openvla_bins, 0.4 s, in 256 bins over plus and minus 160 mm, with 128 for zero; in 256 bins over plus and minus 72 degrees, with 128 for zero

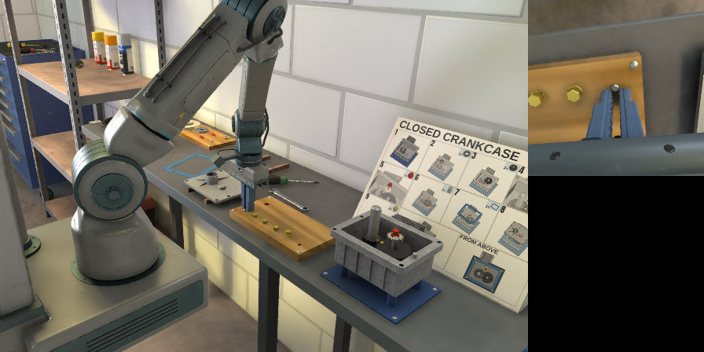R -41 77 1182, -2 91 41, -61 -34 72, 7. Base. Camera 582, 2 -91 -40

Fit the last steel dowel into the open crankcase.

125 129 126 128 128 128 19 128 128 128
